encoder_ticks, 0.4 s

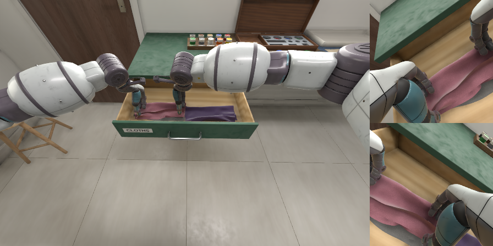R joints 121 27 -99 100 -118 75 -101, 747 35 720, -26 0 -97, 97 -1 -26, 45, tips 21 26 153, 30 91 154, 6 91 154. L joints 101 54 -73 108 58 -77 53, 735 236 717, -27 -1 -96, -96 0 27, 45, tips 21 -25 153, 30 -91 155, 6 -91 154. Torso joints 280. Base. Camera 253 1 1222, 62 1 -79, 2 -100 0
3427,2351,927,3187,703,2903,904,45,21,26,153,30,91,154,6,91,154,3195,2668,1218,3277,2713,1168,2651,45,21,-25,153,30,-91,155,6,-91,154,280,0,0,2048

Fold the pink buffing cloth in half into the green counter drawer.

3436,2357,931,3201,700,2911,910,45,21,25,154,30,90,154,6,92,155,3199,2676,1226,3296,2704,1166,2660,45,21,-25,153,29,-91,155,6,-92,155,280,0,0,2048
